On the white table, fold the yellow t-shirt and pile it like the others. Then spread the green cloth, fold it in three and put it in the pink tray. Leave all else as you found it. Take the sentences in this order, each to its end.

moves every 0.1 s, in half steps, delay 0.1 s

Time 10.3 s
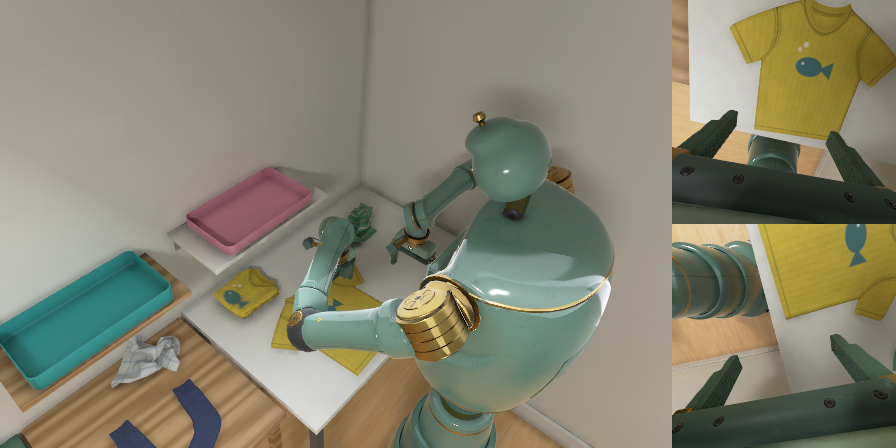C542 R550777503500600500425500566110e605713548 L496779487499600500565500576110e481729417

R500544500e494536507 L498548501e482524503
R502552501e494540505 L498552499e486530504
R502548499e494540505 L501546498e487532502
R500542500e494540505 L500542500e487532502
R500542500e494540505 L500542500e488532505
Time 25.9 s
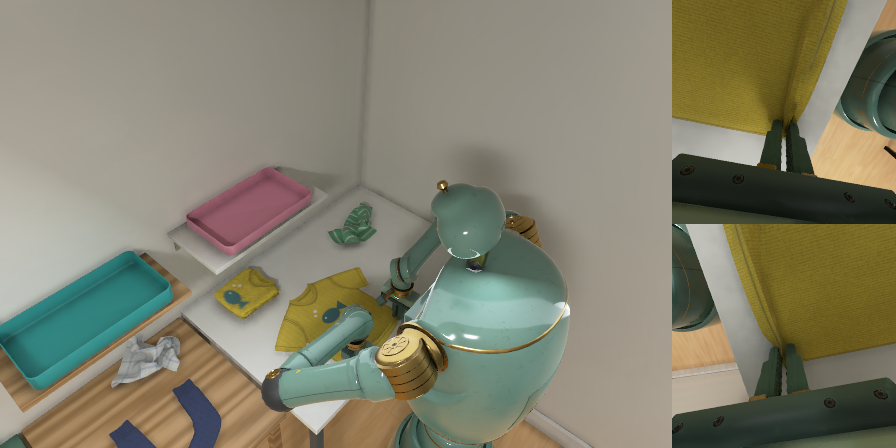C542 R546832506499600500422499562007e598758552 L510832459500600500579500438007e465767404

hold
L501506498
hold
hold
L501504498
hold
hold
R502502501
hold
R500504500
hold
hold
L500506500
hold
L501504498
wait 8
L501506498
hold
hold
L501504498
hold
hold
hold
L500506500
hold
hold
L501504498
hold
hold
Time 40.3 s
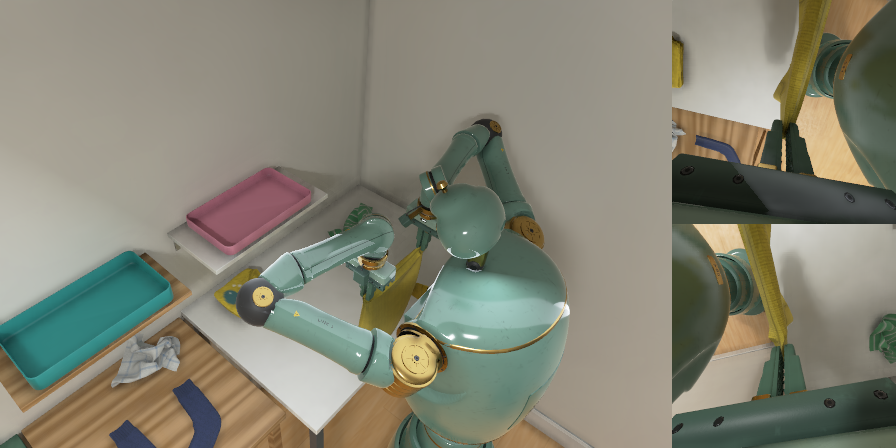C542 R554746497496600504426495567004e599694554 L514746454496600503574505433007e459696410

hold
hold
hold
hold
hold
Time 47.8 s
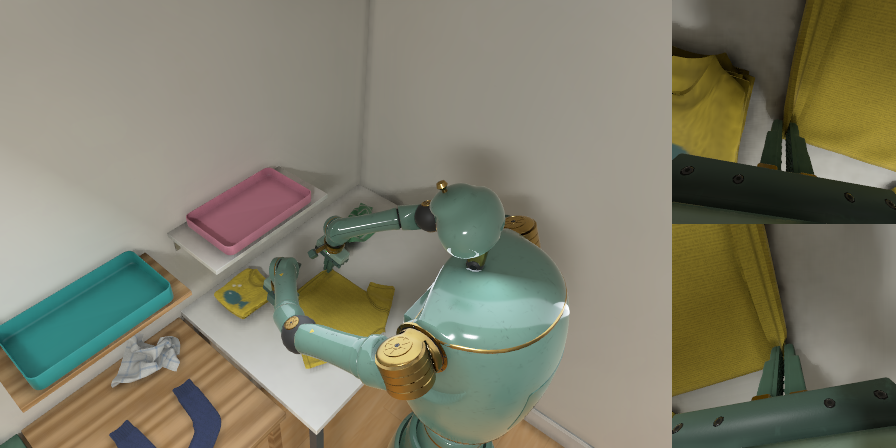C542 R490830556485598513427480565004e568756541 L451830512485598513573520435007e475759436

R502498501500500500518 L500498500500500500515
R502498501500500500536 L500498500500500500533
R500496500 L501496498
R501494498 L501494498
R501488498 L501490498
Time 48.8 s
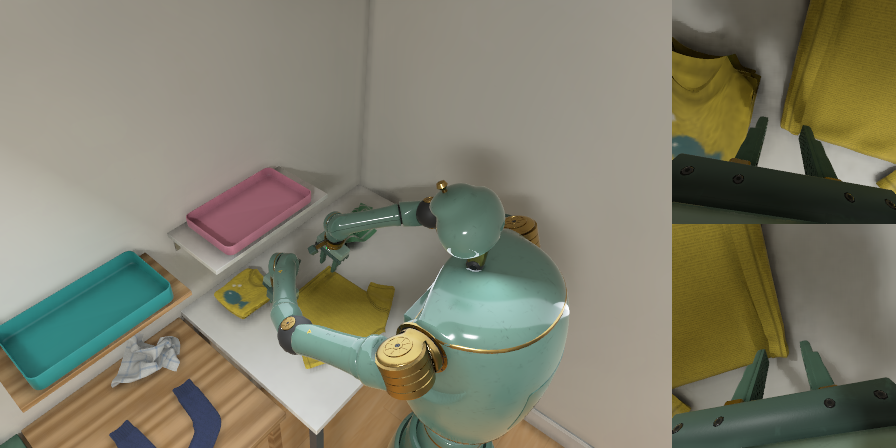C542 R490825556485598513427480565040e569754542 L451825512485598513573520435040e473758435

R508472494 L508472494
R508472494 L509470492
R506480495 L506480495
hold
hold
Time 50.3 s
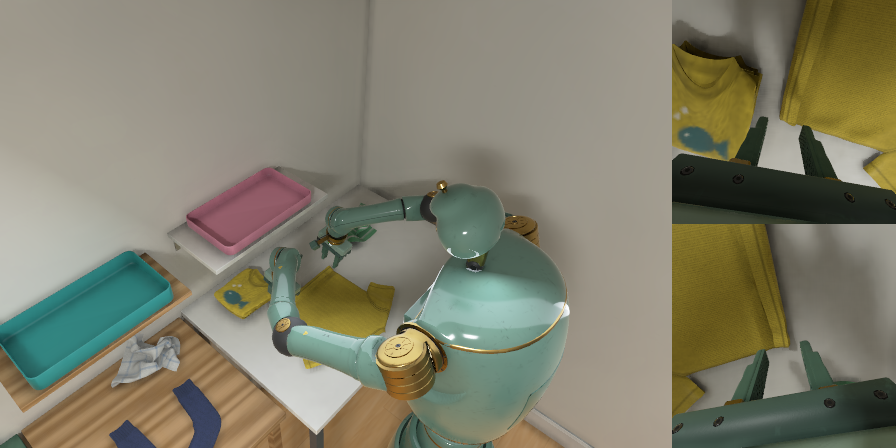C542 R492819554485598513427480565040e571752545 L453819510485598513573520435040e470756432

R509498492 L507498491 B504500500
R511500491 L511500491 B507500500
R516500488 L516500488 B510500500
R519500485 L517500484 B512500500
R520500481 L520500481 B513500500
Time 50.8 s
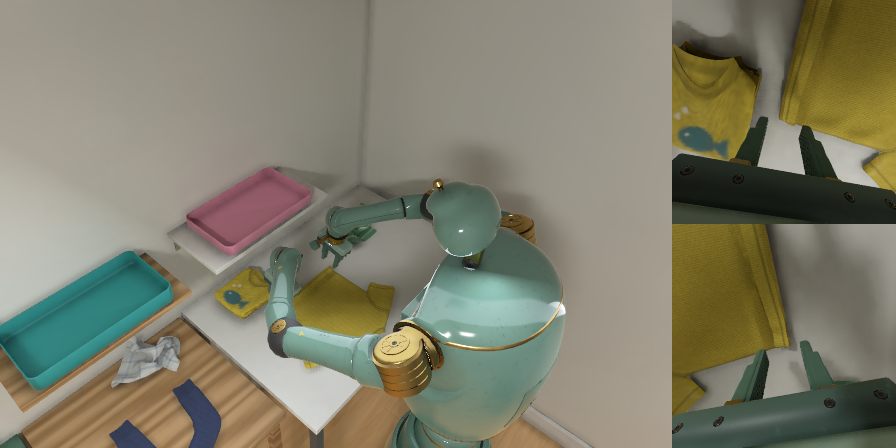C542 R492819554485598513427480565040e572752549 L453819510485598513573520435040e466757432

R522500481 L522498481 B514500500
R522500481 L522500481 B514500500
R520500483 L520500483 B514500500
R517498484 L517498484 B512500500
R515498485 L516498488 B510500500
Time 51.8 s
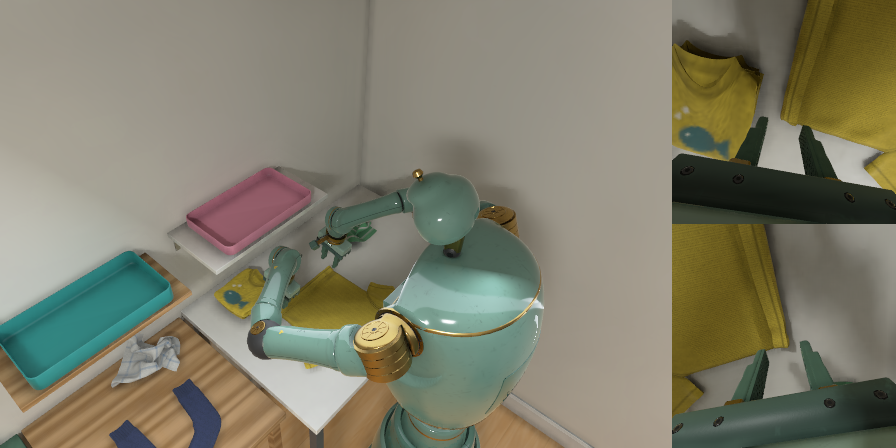C542 R492819554485598513427480565040e570752559 L452819510485598513573520435040e455758431

L502500501
hold
hold
R501500496500500500493 L502500499500500500493
R501504488499500498500 L513504499499500498500
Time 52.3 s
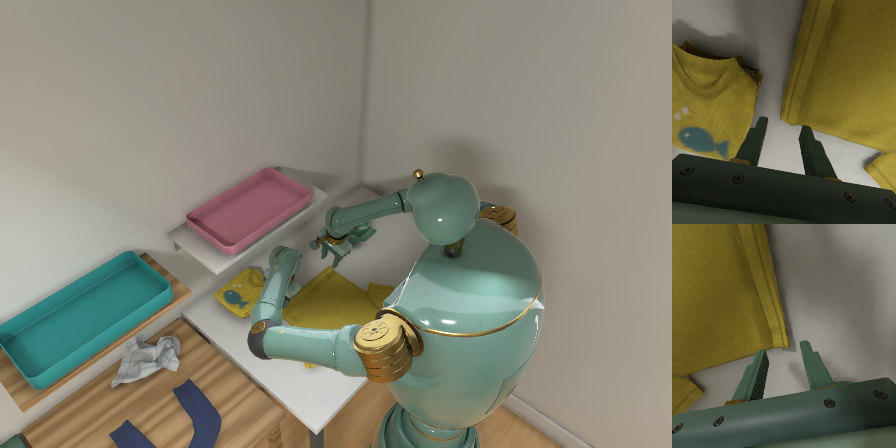C542 R492819554485598513427480565040e570752559 L452819510485598513573520435040e455758432

R504510478497500495492 L523508500497500497489
R505512474495500494500 L527512500495500494500
R505514476495500496493 L525514499495500494493
R504514478495500494500 L523514498495500494500
R504516480495500494492 L520514495495500494492
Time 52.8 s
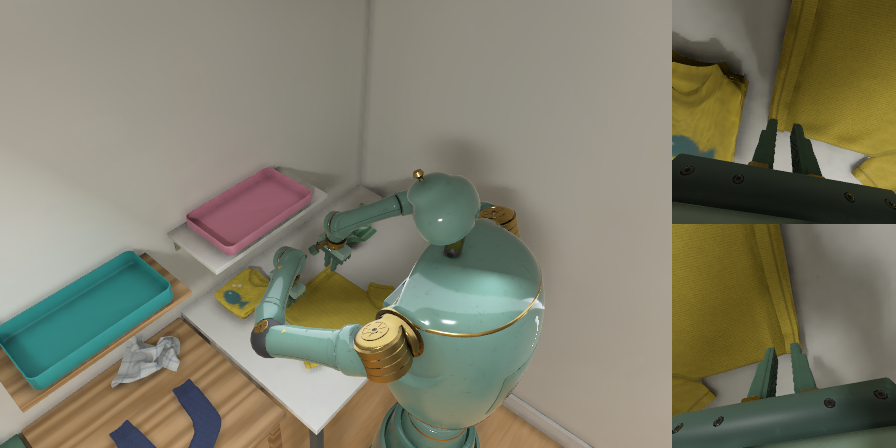C542 R493822549488599510426484566018e569753558 L458822510489599510574515434018e457760433

R506516485495500494500 L516516494497500495500
R508516488 L514516494497500495500
R507516490497500497500 L510516493497500497500
R509518492495500494491 L508518494497500497490
R508520494 L508522494495500494500
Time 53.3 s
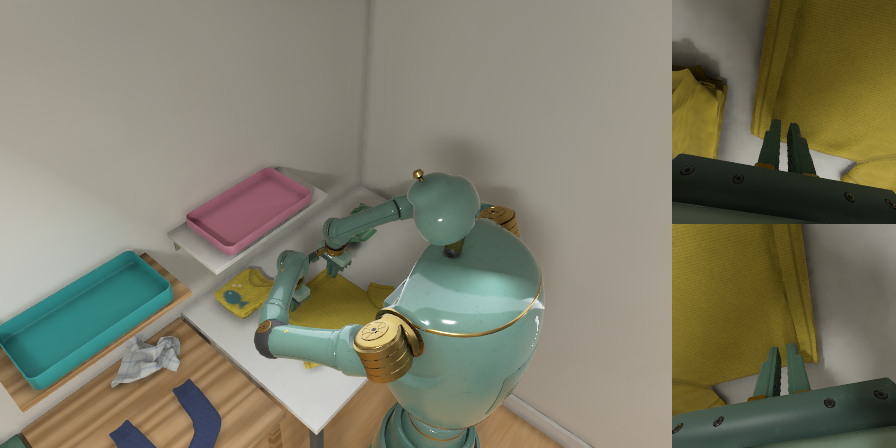C542 R494826546492599507426489566009e567756556 L462826509493600507574510434010e459762434

R506520493497500497500 L508520494
R504512495 L505512497
R502504499
hold
L501498498
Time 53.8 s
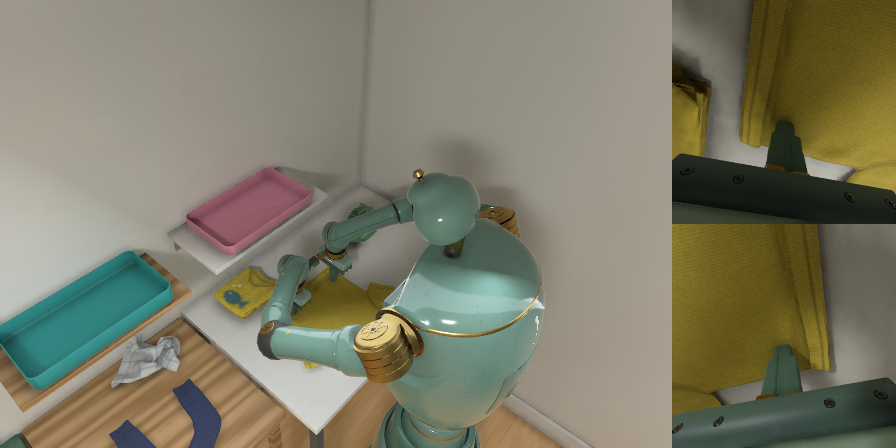C542 R495831544495600504425494566000e567758555 L463831508495600504574506434000e460764435

hold
hold
L500500500
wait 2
L501500498
R500500500 L501502498
hold
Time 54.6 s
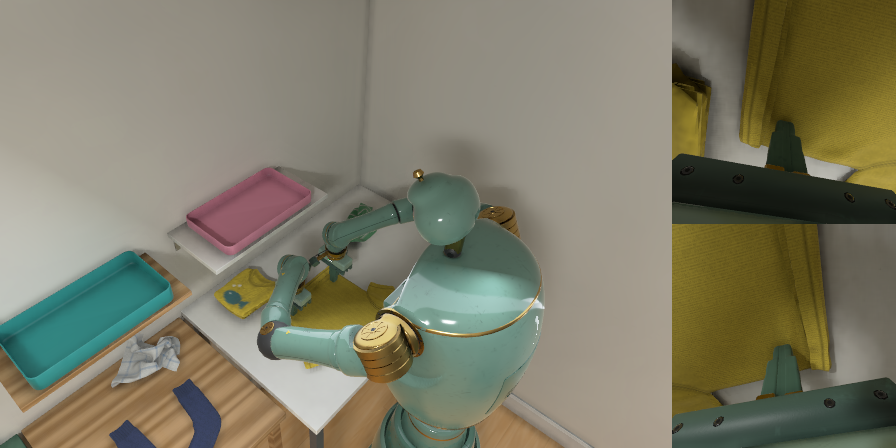C542 R495831544495600504426494566000e567758555 L463831508495600504574507434000e460764435

R501500498
L502500501
L500502500
L500502500
R500500500
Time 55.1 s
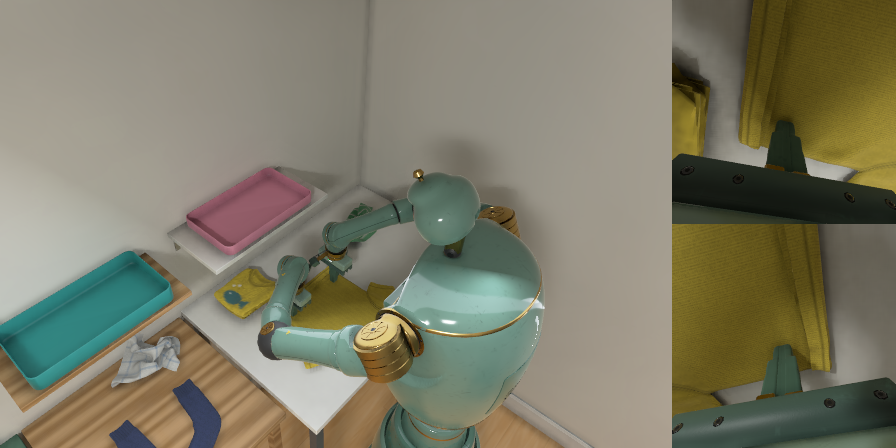C542 R495831544495600504426494566000e567758555 L463832508495600504574506434000e460764435

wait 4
R501500498 L501502498
R500502500
L500504500
R500502500
L500502500
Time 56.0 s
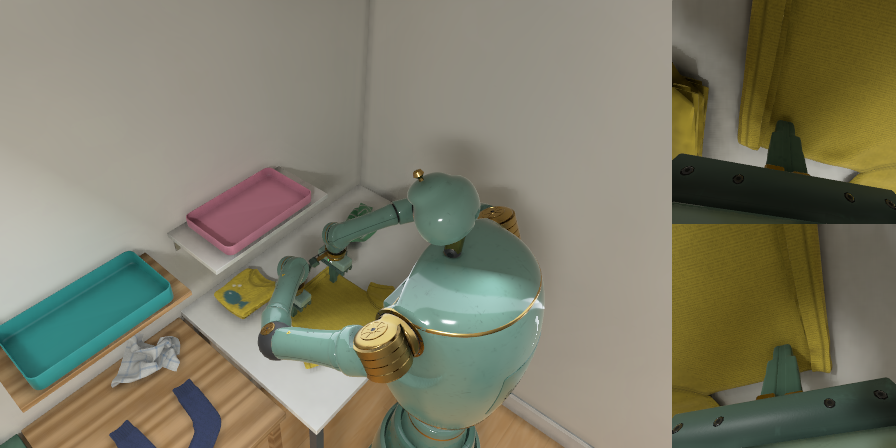C542 R495831544495600504426494566000e567758555 L463832508495600504574507434000e460764435

hold
hold
R502502501
L501504498
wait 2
L500502500
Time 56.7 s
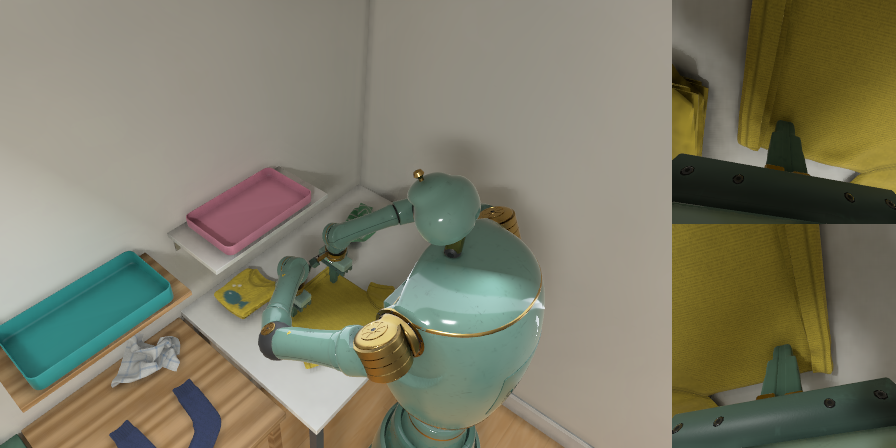C542 R495832544495600504426494566000e567758554 L463832508495600505574507434000e460764435

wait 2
R498498499 L500500500
R496498501 L498498501
R494498505 L494498505
R491498508 L491500508
R489498509 L491500510
R490500507 L491498508
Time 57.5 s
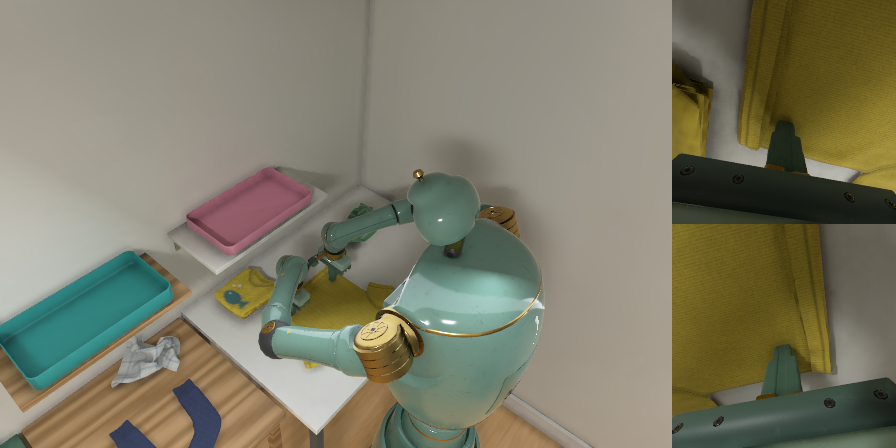C542 R494832545495600504425494566000e566758554 L462832509495600504574506433000e461764436

R491500508 L491500508500500500500
R491500508 L490500507
R491498508 L490500507
R491498508 L491500510
R491500508 L491498510
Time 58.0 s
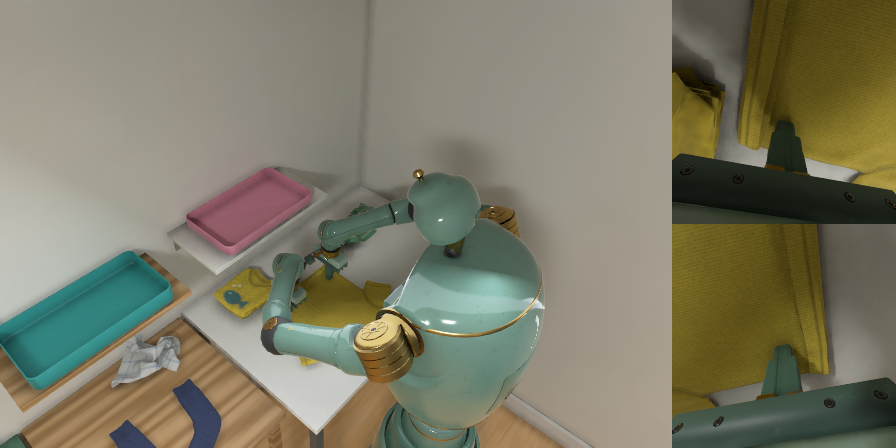C542 R491832548495600504425494566000e563758553 L459832512496600504575506434000e462763438

R490500507 L490500507
R490500507 L490500507
R490498507 L491500508
R491498508 L491500508
R491500508 L491500508
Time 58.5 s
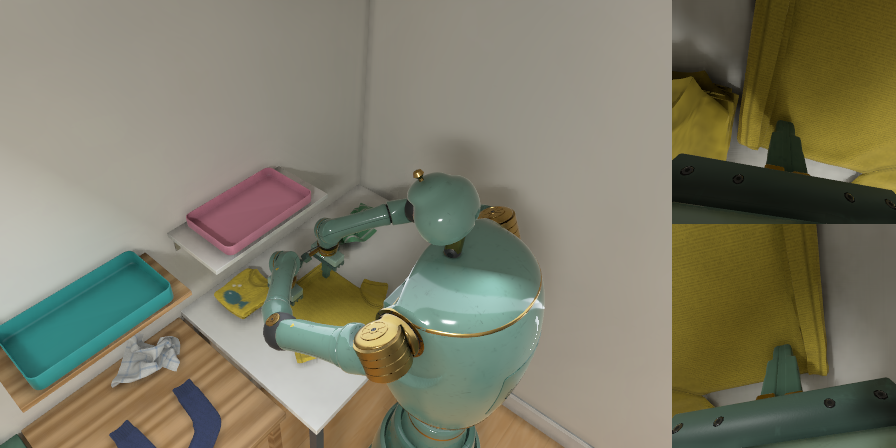C542 R489832550495600504425494566000e561758551 L456832514496600504574506434000e463763441

R494500505 L494500505
hold
hold
hold
R500500500500500500514 L500502500500500500514
R500500500500500500508 L500502500500500500508
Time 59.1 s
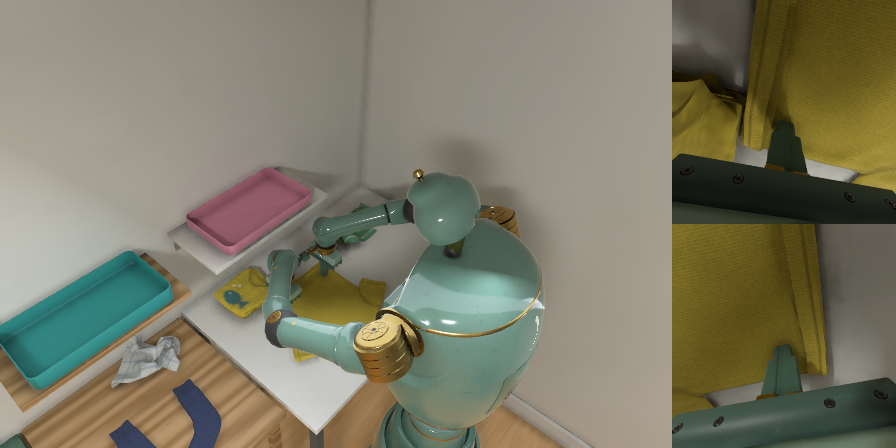C542 R487832551495600504425494566000e560758551 L455832515496600504574506434000e464762442

hold
L501502498500500500506
R502500501500500500506
hold
hold
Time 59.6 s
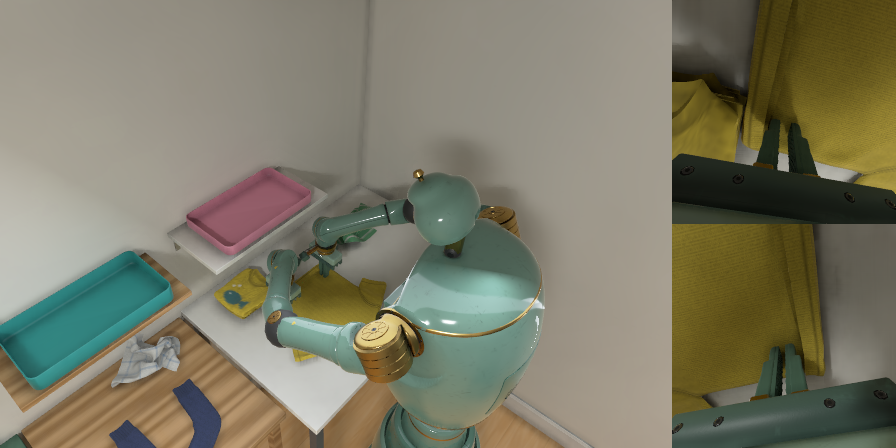C542 R487832551495600504425494566006e560758551 L455832515496600504575506434012e464762442

hold
hold
hold
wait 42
R501500498500500500505 L502502499498500499506
hold
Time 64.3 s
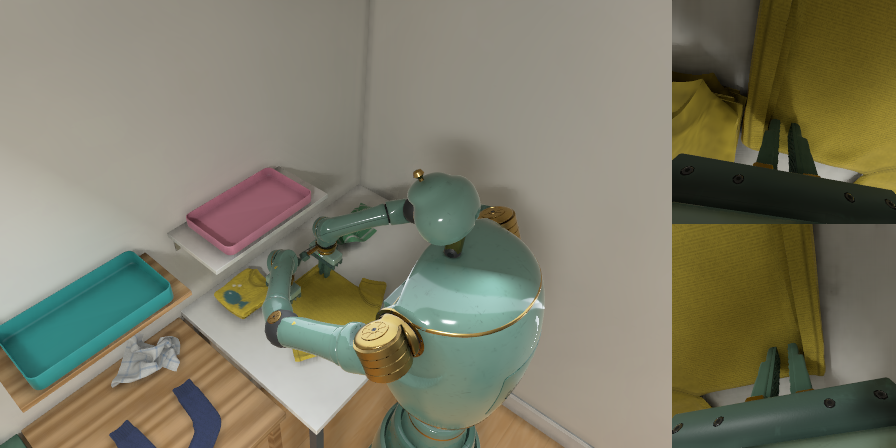C542 R488832551495600504425494566012e560758551 L455832515496600504575506434012e464762442

R500500500501500498507 L501502498498500499511
R500500500499500498500
R500500500498500499505 L500500500500500500517
L502502501498500499500
R501500498501500498506 L502502499498500499506
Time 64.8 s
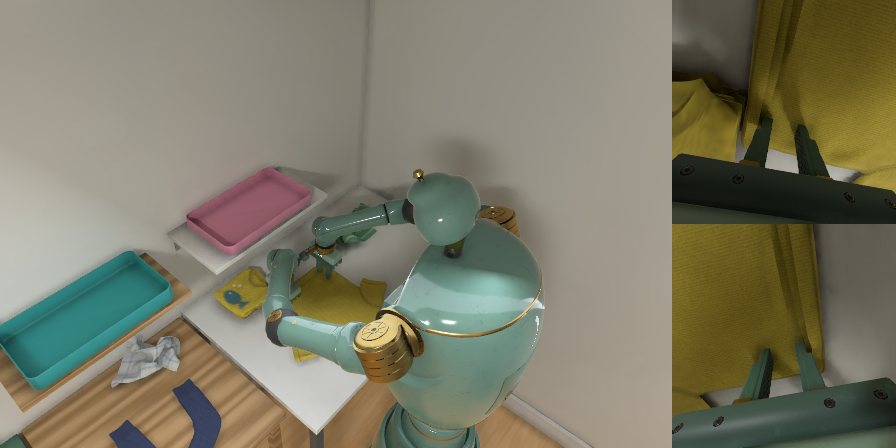C542 R487832551496600503425495567028e559758550 L455832515496600503575505434028e464762443

hold
R502500499498500499506 L501502496501500498506
R505500497 L504502495
R506500495500500500506 L506502495500500500506
R506500495 L506502495
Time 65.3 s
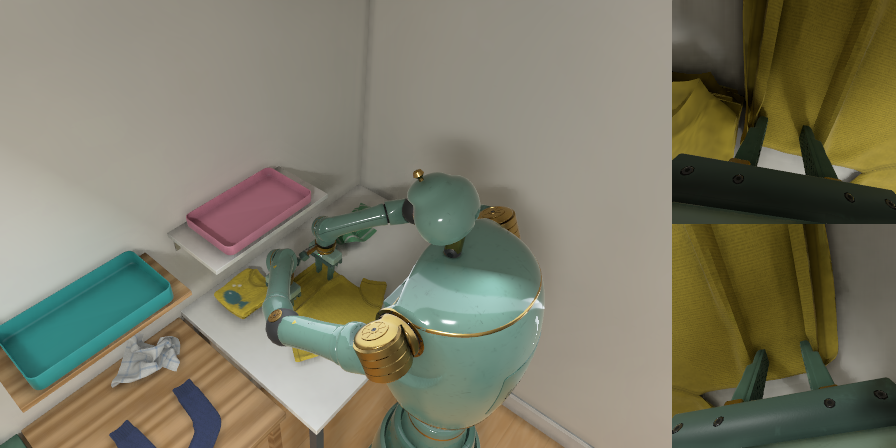C542 R488832551497600502425496567040e559758550 L455832515498600502575503434040e464762443

R506500495500500500506 L506502493498500499506
R506500495 L506502493
R506500495499500498505 L508502494500500500505
R506500495
R506500493500500500506 L506502495500502500506
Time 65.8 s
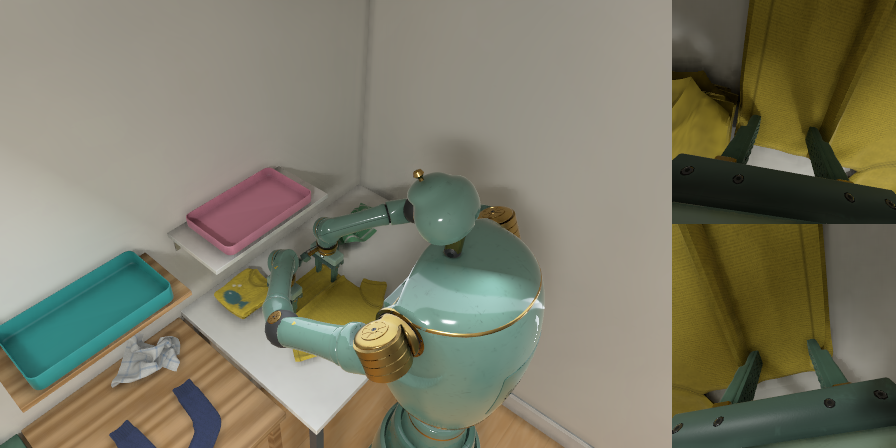C542 R489832550497600502425496566057e560758551 L457832514498600502575503434056e464762442

R506500495 L506502493
R506500495500500500506 L506502493500500500506
R506500495 L506502493
R506500495500500500506 L506502493500500500506
R506500495 L506502495
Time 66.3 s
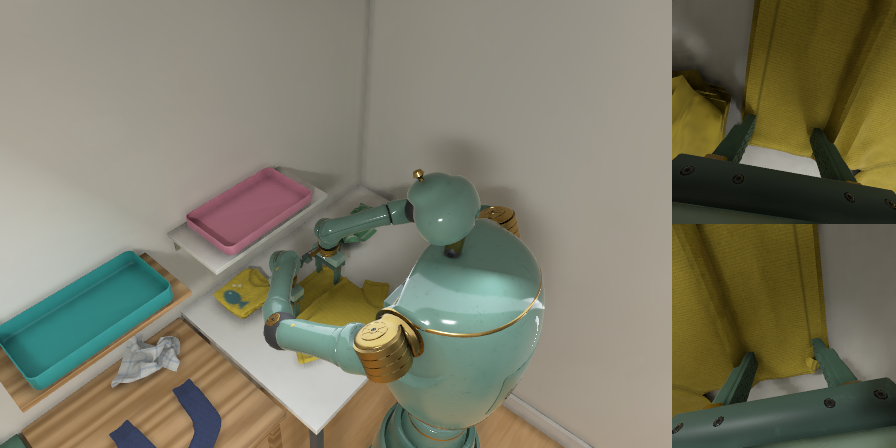C542 R491832549498600502425497566068e561758552 L458832512498600502575503433068e463763441

R506500495500500500506 L506502495500500500506
R506500495 L506502493
R506500495 L506502493
R503500497
hold
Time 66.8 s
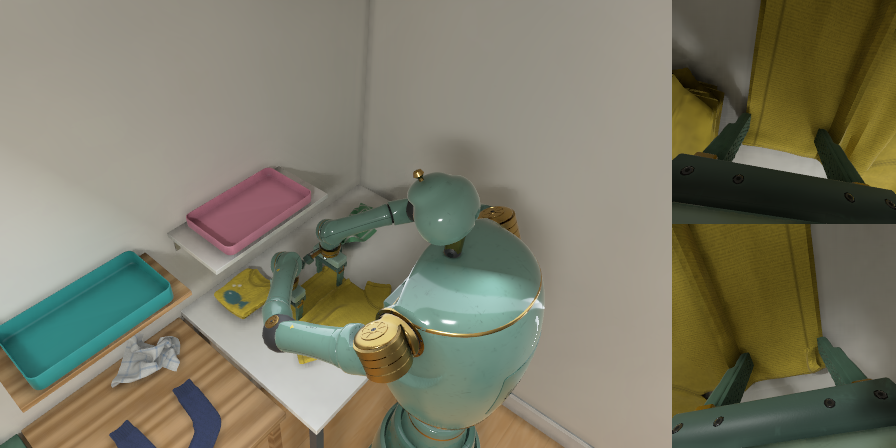C542 R492832548498600502425497566080e562758552 L460832511498600502575502433079e463763439

hold
hold
R500486500 L500488500
R498472501500500500495 L498472501500500500495
R500460500 L500460500
R506456493500500500490 L506456493500500500496
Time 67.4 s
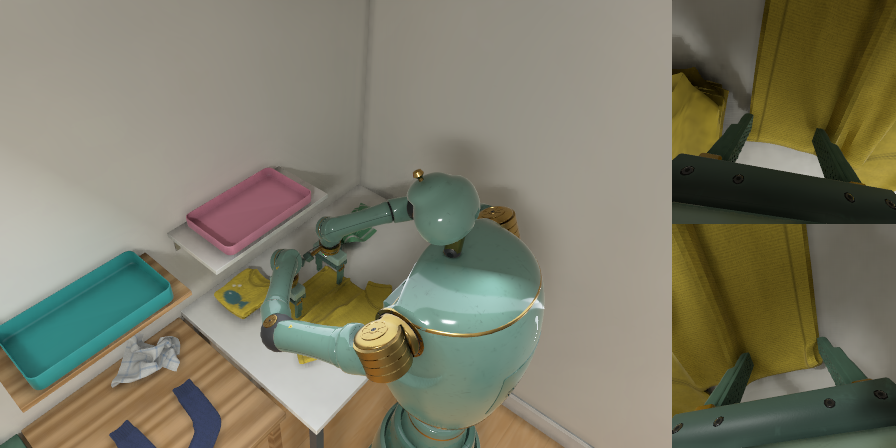C542 R492828548498600502425497567075e563757553 L459828511498600501575502434074e462762439

R513456489 L513456489
R517462486500500500492 L517462486500500500492
R520472481498500499500 L521472483
R526480476499500498493 L527480479498500499493
R530482467499500498500 L537484473
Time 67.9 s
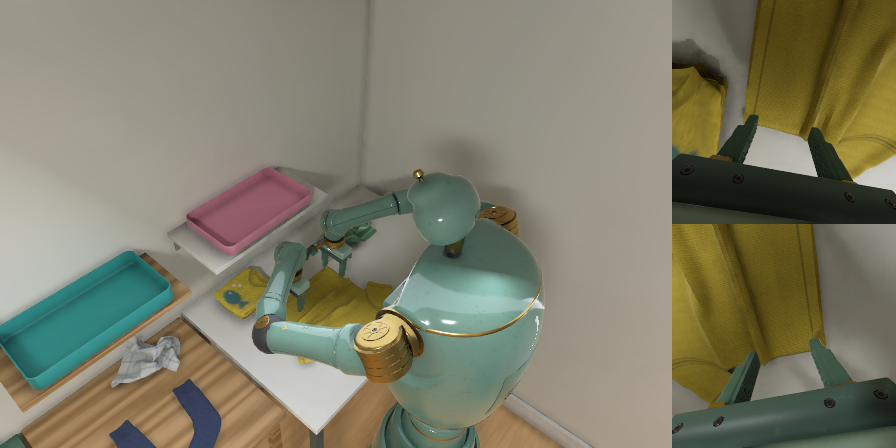C542 R496819544498600502425497567055e566752557 L464819508498600502575503433055e457758436

R536484461499500498492 L542484468499500498492
R540488455497500497500 L548486464
R544490454497500497493 L550490462499500498493
R547492453 L553494461
R546496455498500499493 L551498459496500499493
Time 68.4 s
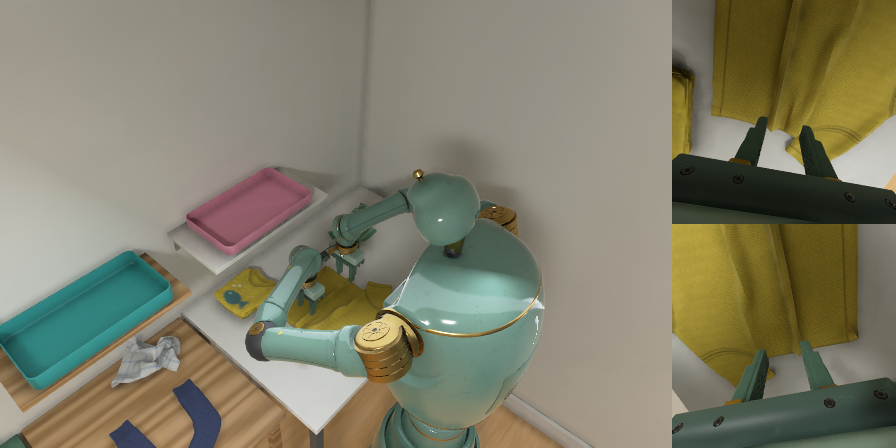C542 R506815533499600500425499567040e572750561 L476815499499600501575502434040e454758430

R546502455 L550500458
R548508458499500498493 L547506459499500498493
R548512458 L548514458
R548516458500500500494 L548518456498500499494
R548522456 L550522456
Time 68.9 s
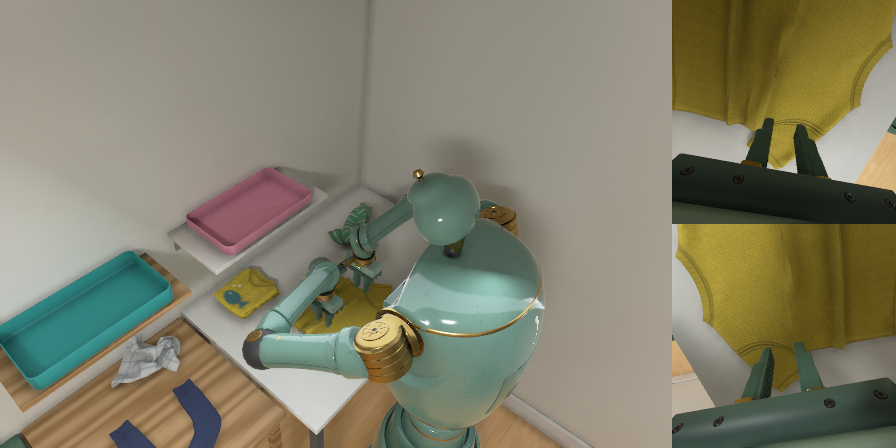C542 R519817521500600500425500567020e577751562 L489817487500600500575500434020e453759425

R548526458 L550524458
R531516473 L531516473
R511504491
hold
L500500500
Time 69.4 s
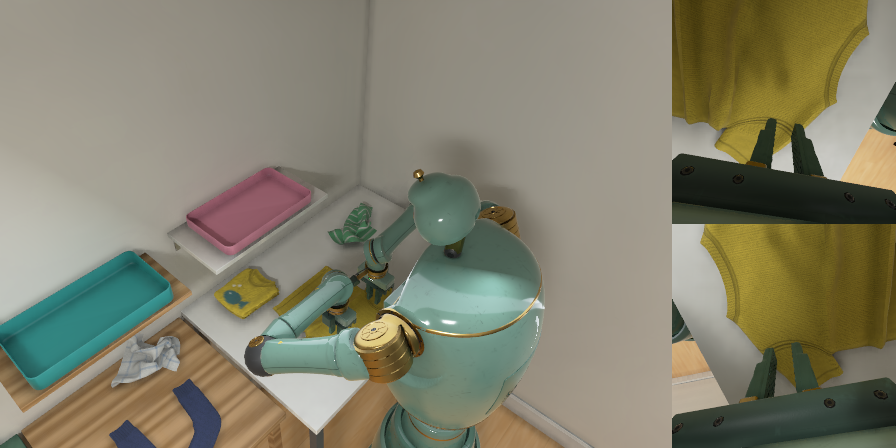C542 R527821514499600500426500567020e580755562 L497821480500600500575500434020e454762423

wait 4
R500500500
hold
hold
R503512497 L502512499
R508526494 L503526497
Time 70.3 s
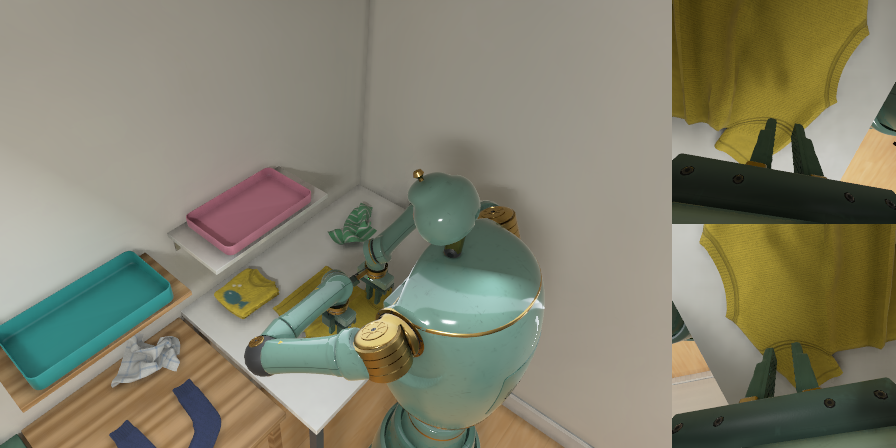C542 R527821514500600500426500567020e580755562 L497821480500600499575500434020e454762423

R509532492501500498500 L506532495502502499500
R509532492 L506532495
R509532492 L504530495
R510530493 L503528497
R506516495 L502516499
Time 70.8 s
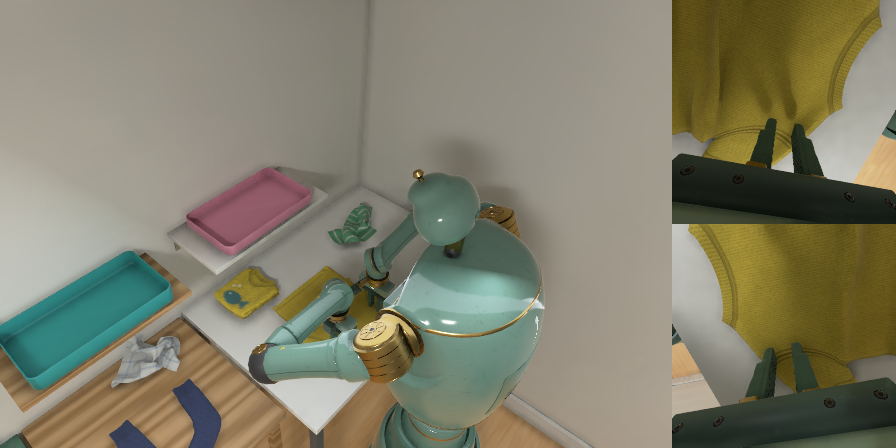C542 R528829512501600500426501567020e581760559 L498829479500600500574500433020e456767421

L502504499
R500500500
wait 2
L500500500
R500502500 L500502500
L500504500
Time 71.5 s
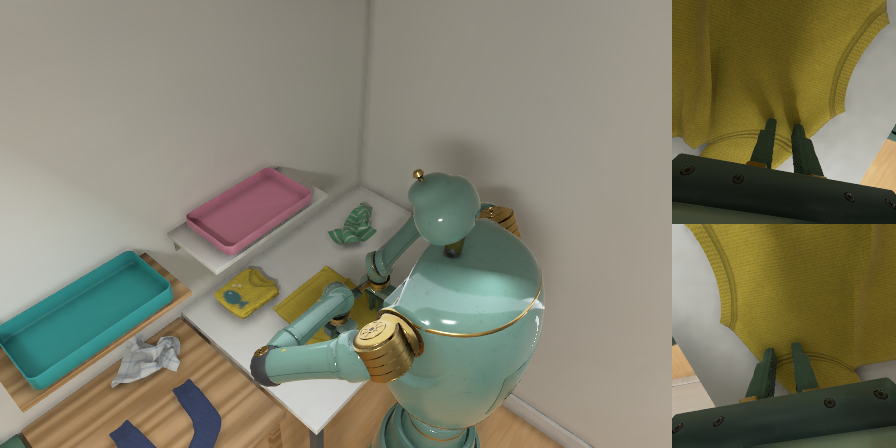C542 R529832512500600500425500567020e581761559 L498832479500600500574500433020e457769420

L500504500
R501500498 L501504498
R501502498 L502504499
hold
L501504498
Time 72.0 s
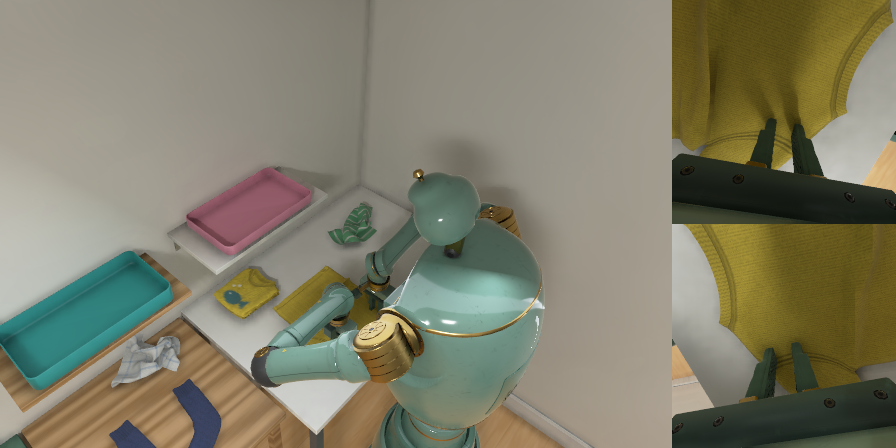C542 R529832512500600500426500567020e581761559 L498832479500600501574500433020e457769420

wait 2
R503500497 L503502497
R509500492 L509502492
R513502489 L514502487
R513502489 L517502486
R513500489 L515502485
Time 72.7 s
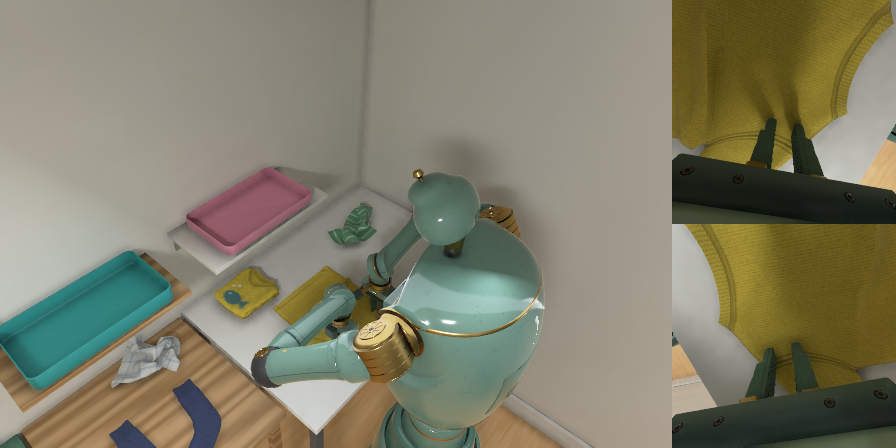C542 R531832510500600500426500567020e582762559 L499832478500600501574500433020e457769420

R514500487 L515502485
R514502487 L515502485
R514502487 L514502487
R513500489 L514502487
R513500489 L515502485
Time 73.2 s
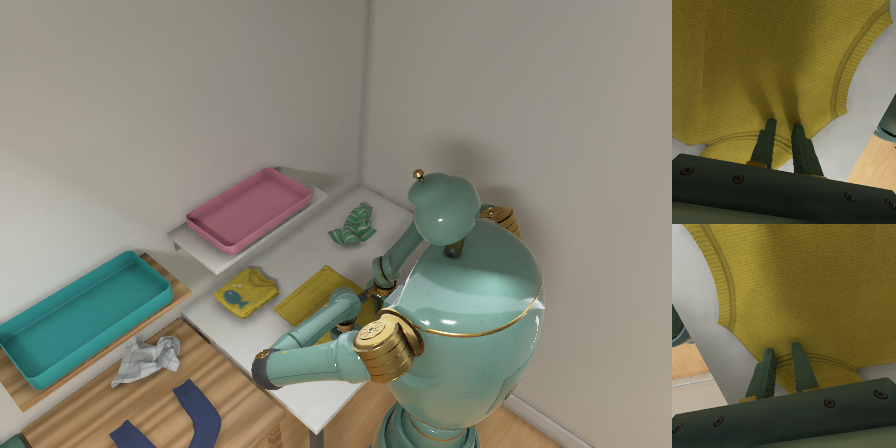C542 R534832507500600500426500567020e583763558 L503832475500600501574500433020e458770419

R514502487 L515502485
R514502487 L515502485
R514500487 L514502487
R514502487 L514502487
R513502489 L517502486
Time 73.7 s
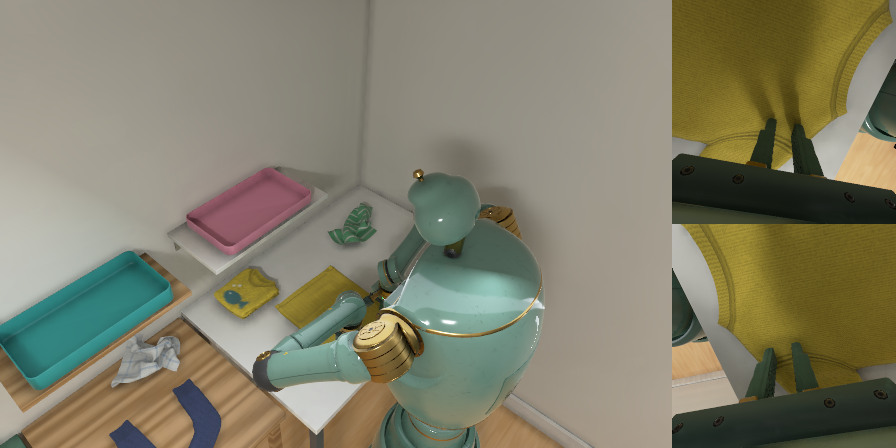C542 R538832504500600500426500567020e584764558 L507832472500600501574500433020e458771418

R514500487 L517504486
R511502491 L512504489
R506502495
hold
hold
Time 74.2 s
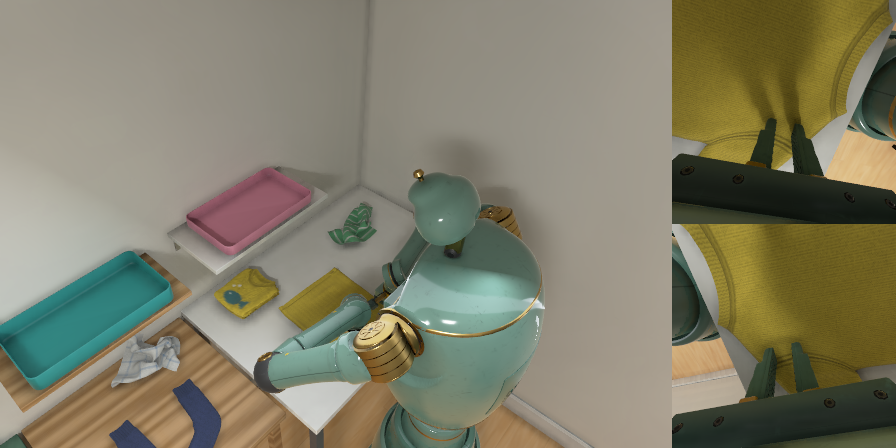C542 R540832502500600500426500567020e584765557 L509833469500600501574501433020e459772418

R500480500 L501482498
R499460502500502500500 L501462498500498500500
R494460505500512500500 L499462498500488500500
R487472509500524500500 L495474496498478499500
R475478516500528500500 L491480495498472499500
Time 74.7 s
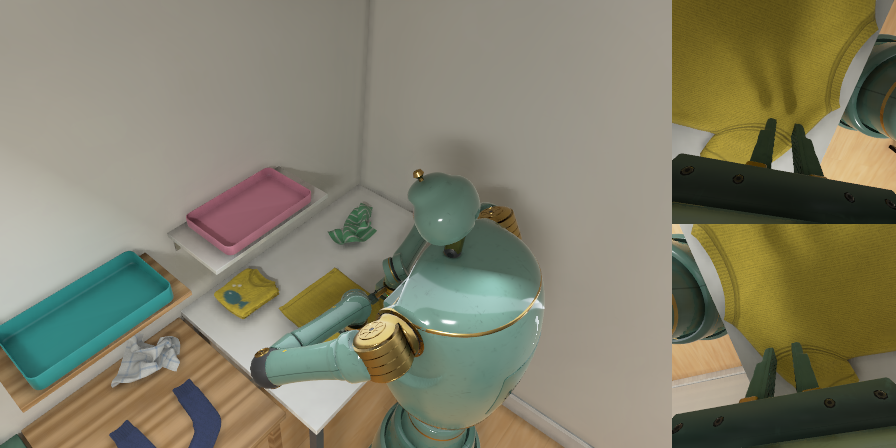C542 R540826502500600500428500570020e583761559 L509827469500600501577501436020e457769419

R464480525501530498503 L487482494500472500503
R454482528501530498500 L484484491500472500500
R447484533500530500500 L481486488500472500500
R439484539500530500500 L478486490500472500500
R436486540500530500500 L476488489500472500500
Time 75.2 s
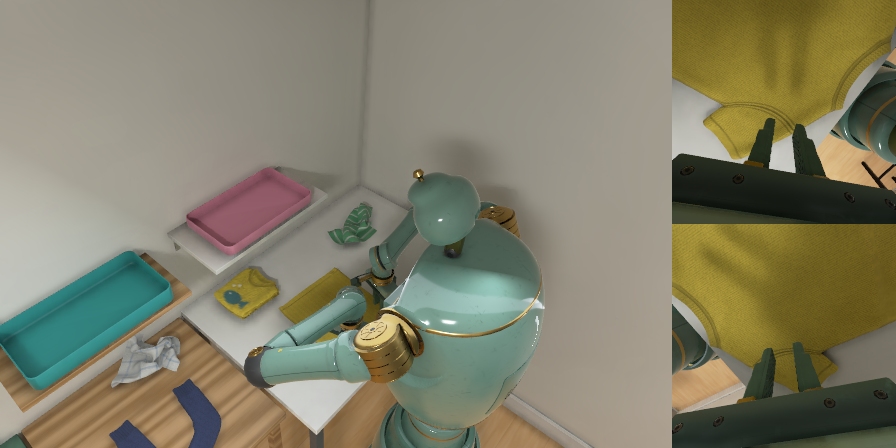C542 R529821509501600500450500587023e579756561 L506822467500600501591500458023e454765417

R434488541500530500500 L477490487498472499500
R432490541500530500503 L475490485498472499503
R433490537501530502500 L477492487500472500500
R439494532501530502500 L477496487500472500500
R442496529502530501500 L479496488500472500500
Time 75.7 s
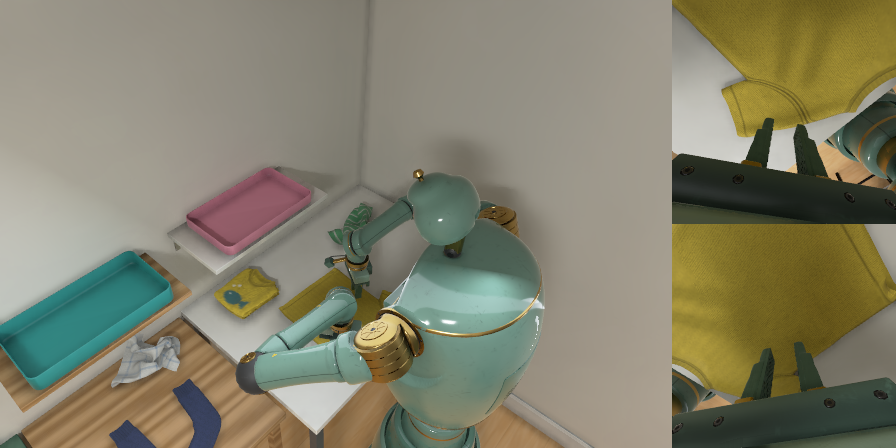C542 R512818520501600499477501597026e571752559 L499819464500600500599500484026e450761410

R448496522500530500500 L481498488499472502500
R452498515501530502500 L482500489499472502500
R454500510503530503500 L484500489500472500500
R451500505501530502500 L484498489500472500500
R448500500501532502500 L484500489500472500500
